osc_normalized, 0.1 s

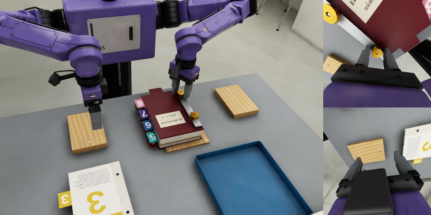R 470 -143 136, 0 0 -100, 100 -1 0, 94. L 390 178 82, 0 0 -100, -84 -54 0, 40. Base. Camera 1090 -183 726, -68 28 -68, 33 94 6

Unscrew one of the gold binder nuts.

[0.000, 0.000, 0.000, 0.000, 0.000, 0.000, -1.00, 0.002, -0.003, -0.001, -0.001, 0.000, -0.066, 0.15, 0.000, 0.000, 0.000]
